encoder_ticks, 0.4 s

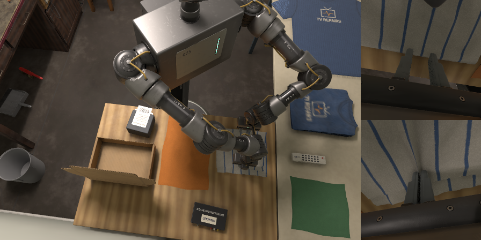R joints 72 -16 -124 47 -58 5 20, 514 39 15, 0 0 -100, 64 77 0, 2. L joints 73 21 -113 109 -67 -25 137, 384 150 57, 0 0 -100, -64 -77 0, 28. Torso joints 844. Base. Camera 592 -382 1295, -32 21 -92, 53 85 1
2865,1862,643,2586,1392,2104,2275,2,2877,2282,761,3293,1283,1767,3611,28,844,0,0,2048

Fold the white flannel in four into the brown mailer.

2866,1858,632,2541,1396,2136,2246,0,2877,2282,761,3293,1283,1767,3611,28,844,0,0,2048
